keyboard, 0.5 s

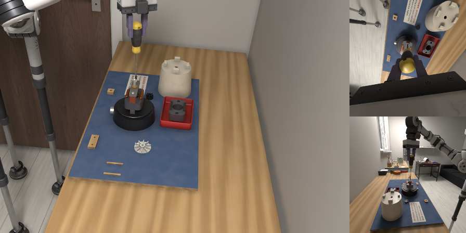R -80 508 1067, 0 100 -1, 90 0 44, 32. Base. Camera 827, 5 61 79, 100 -8 0

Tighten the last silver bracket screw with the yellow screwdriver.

> a2 r10 s1 q25 x10
